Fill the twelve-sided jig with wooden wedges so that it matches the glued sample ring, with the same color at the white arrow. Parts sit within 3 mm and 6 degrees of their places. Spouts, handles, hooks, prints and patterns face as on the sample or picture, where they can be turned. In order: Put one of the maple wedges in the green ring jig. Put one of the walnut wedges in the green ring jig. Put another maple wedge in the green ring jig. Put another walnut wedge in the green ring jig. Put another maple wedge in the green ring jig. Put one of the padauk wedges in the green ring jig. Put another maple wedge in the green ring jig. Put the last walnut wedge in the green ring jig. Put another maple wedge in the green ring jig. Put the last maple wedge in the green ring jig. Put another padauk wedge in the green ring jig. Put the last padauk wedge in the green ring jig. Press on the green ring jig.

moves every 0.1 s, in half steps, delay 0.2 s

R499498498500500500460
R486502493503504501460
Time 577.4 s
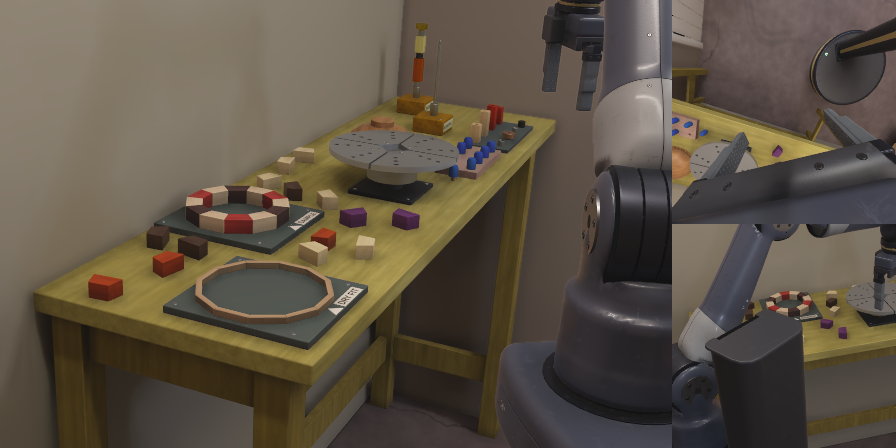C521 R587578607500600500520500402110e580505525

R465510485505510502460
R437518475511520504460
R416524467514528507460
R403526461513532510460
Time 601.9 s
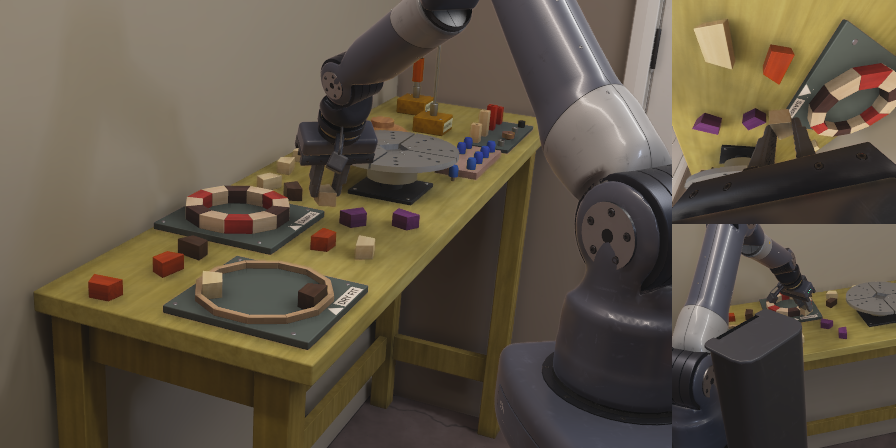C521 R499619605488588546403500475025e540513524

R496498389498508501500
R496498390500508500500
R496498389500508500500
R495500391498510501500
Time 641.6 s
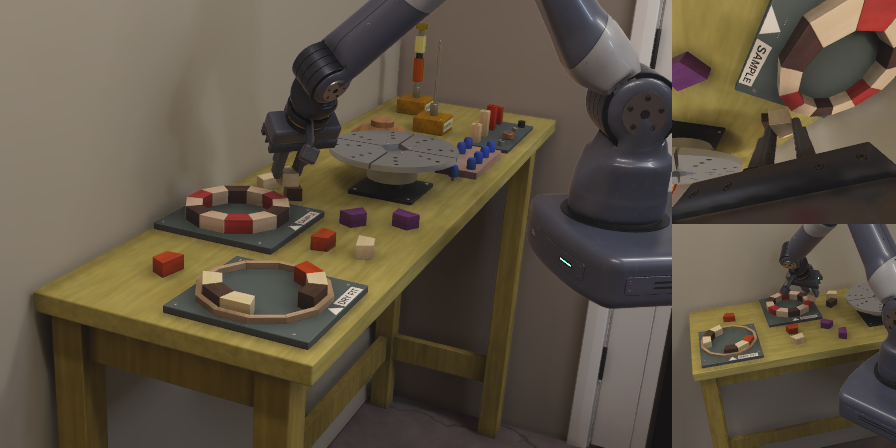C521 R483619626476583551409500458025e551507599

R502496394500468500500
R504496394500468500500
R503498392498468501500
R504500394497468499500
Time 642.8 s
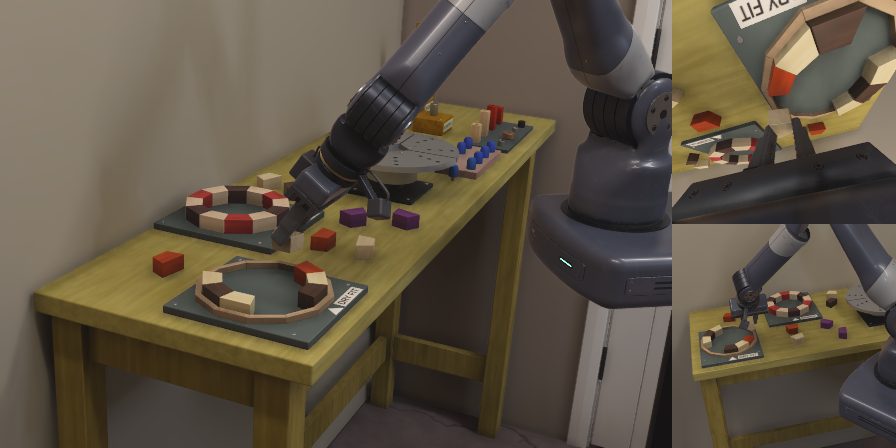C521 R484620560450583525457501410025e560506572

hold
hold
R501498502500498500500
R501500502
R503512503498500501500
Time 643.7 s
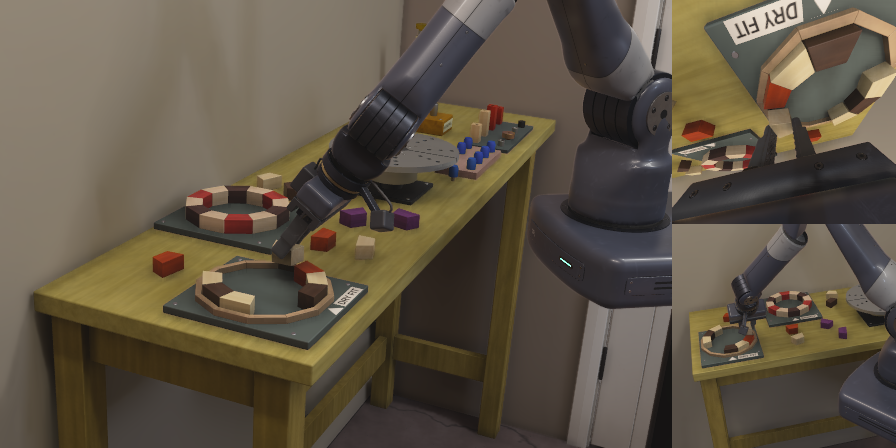C521 R485624558449583523459499409025e559508570

R506510504
R504506505
R503504503
hold
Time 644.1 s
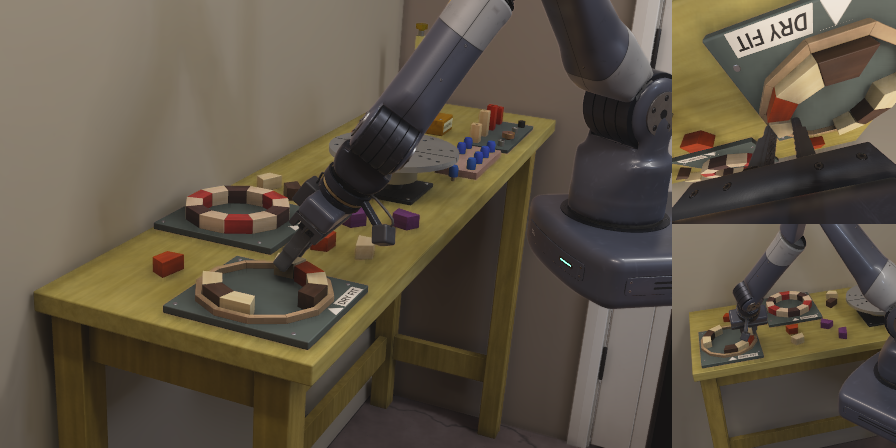C521 R485628558449583523459499409025e557510569

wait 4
R502500504
hold
hold
R502500504501500502515
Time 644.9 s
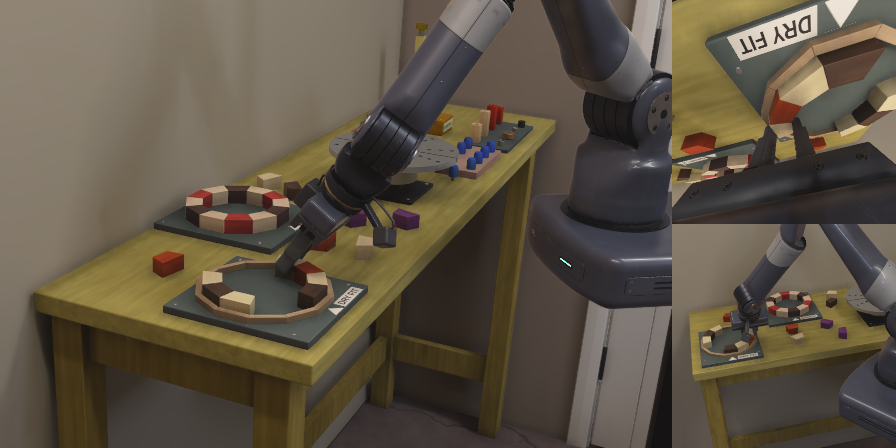C521 R486629559449583522459499409025e556510569

hold
R501500502500500500500
hold
R501496502
R501482502
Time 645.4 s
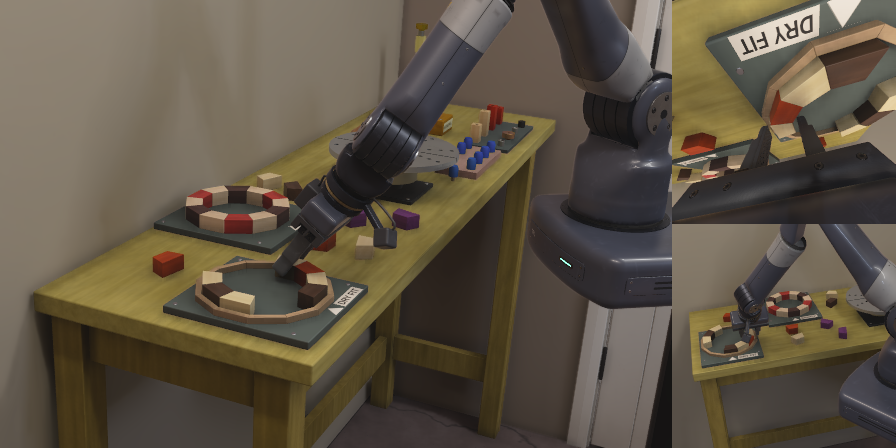C521 R486629559448583523459499409040e556511569

R501468506
R501460523500506500500
R501460548499514498500
R500468576499522498500
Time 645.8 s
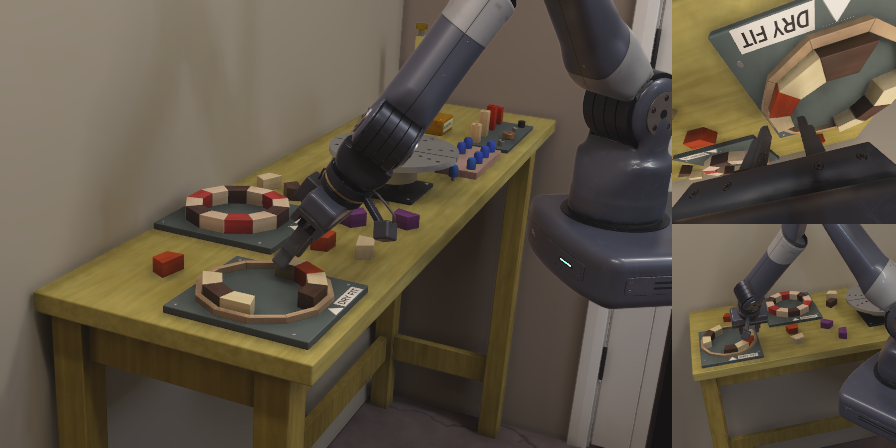C521 R486626559449583523459499409040e558509570

R501482598499528498500
R501492604499530498500
R500496607499532498500
R499500605499532498500
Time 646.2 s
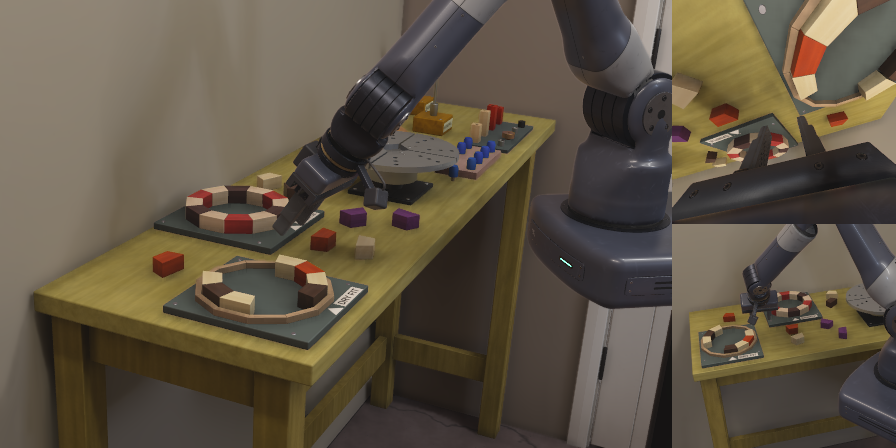C521 R486619574454583530445499416040e560504578

R499502605499530498500
R502504606499530498500
R501504604497530499500
R500504602497530499500
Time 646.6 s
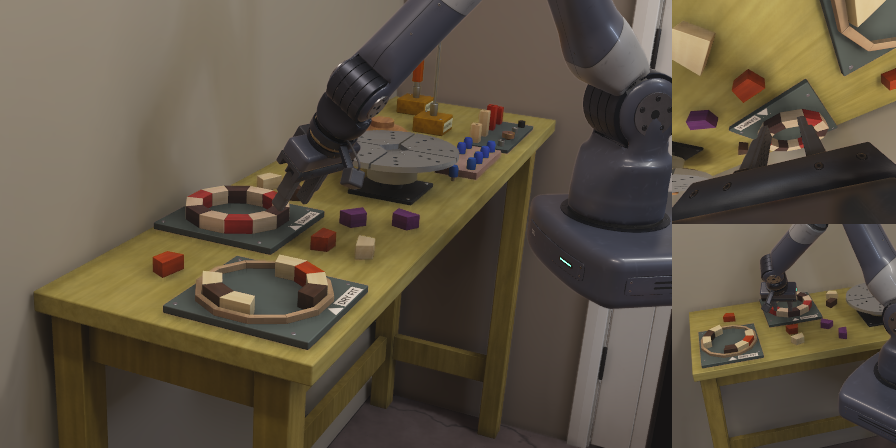C521 R486619597463585539427500432040e558504587

R500506602499530498500
R500506602499530498500
R501508604499530498500
R502510600498528501500
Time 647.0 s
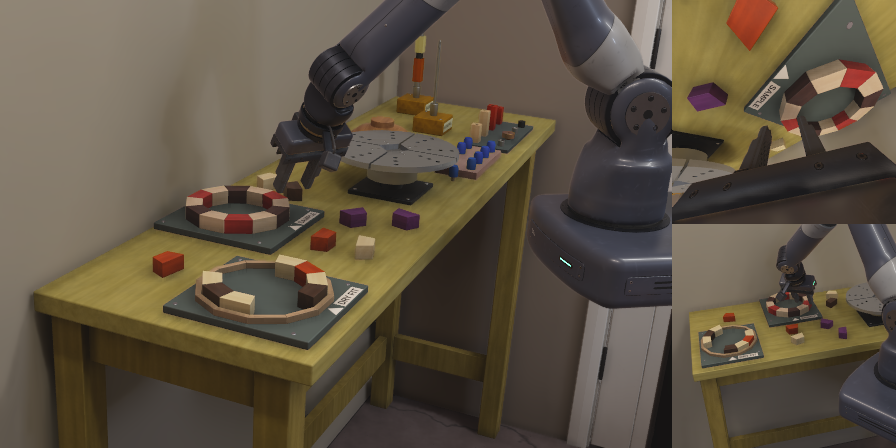C521 R486620617472586544415499448040e554505597

R501512589498526501500
R500514570500522500500
R500516546500514500500
R501510522500506500500
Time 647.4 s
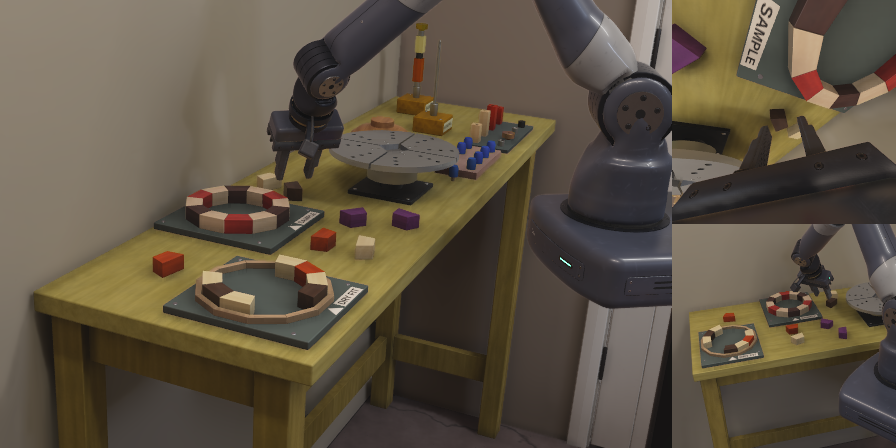C521 R486623641484587547405499470040e550509607

R502502506
R503498501
hold
R503500501
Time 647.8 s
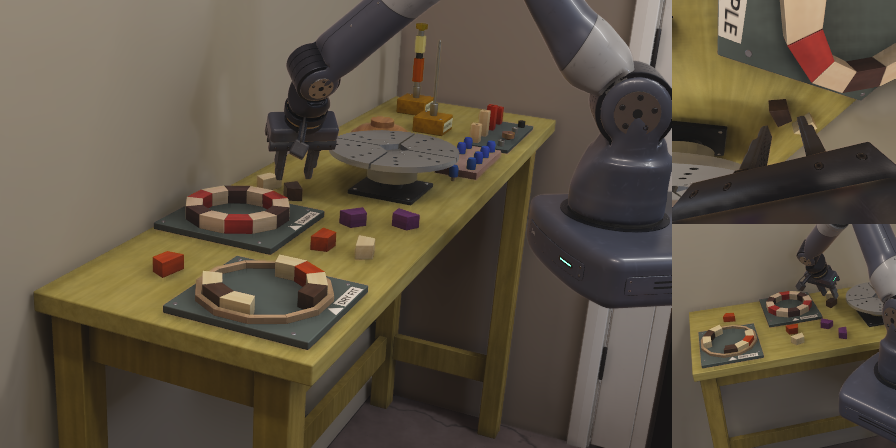C521 R485626648488587548403500476040e547512610

R500510504
R499520507
R499524507
R500524504
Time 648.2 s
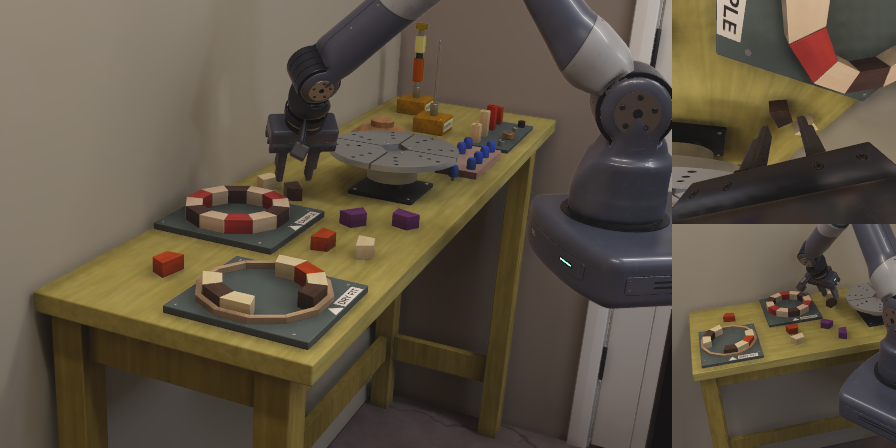C521 R485627648488587548403500476040e547512611

R501516502
R503508501
R502502499
hold
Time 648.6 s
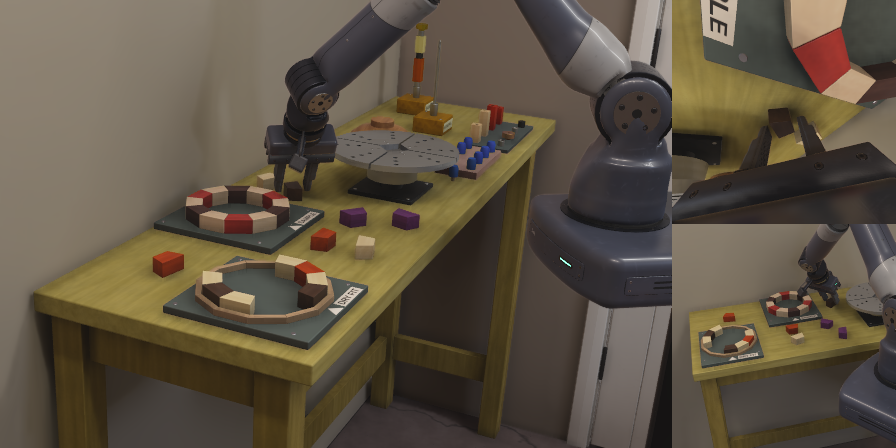C521 R485632649488587548403500476040e544515612

hold
R500498500500500500481
hold
hold
hold
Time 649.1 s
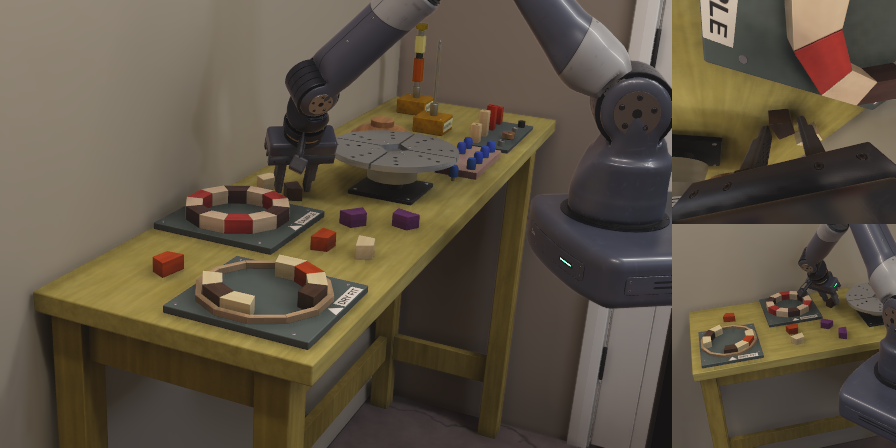C521 R485632649488587548403500476035e544515612

hold
R503498501500500500495
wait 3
R502484499
R500468496
